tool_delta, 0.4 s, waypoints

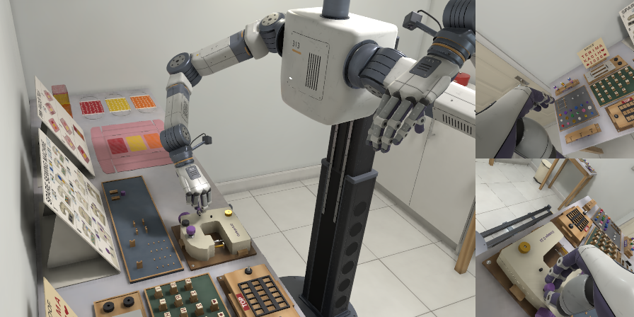R -83 780 1114, 0 100 0, 61 0 -79, 8, tips 15 34 125, 24 57 125, 7 57 126, -10 43 56, -22 41 51. L 291 324 707, 0 100 0, 85 0 53, 96, tips 15 12 123, 21 -106 124, 4 -106 125, -13 -107 122, -28 -104 102. Base. Camera 859, 2 48 88, 100 -4 0

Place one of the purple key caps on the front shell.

R500500511500500500492t501514496i499494498m499494497r501499500l501499500 B500500500
